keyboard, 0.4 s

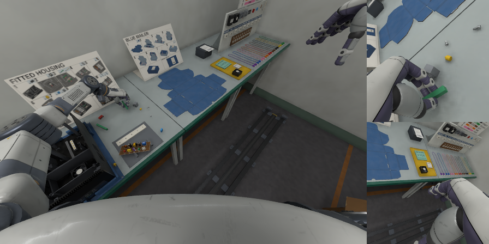R 391 163 364, 0 100 0, 0 0 100, 96, tips 15 -12 123, 21 106 124, 4 106 125, -13 107 122, -28 104 102. L -368 581 550, 0 100 0, -79 0 -61, 5, tips 15 -35 125, 25 -55 125, 6 -55 125, -10 -40 60, -21 -39 54. Base. Head 0 54. Camera 613, 0 81 58, 100 0 0

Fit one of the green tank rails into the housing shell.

L> r14 x5 ring -1 -2 -3 little 0 -1 -2
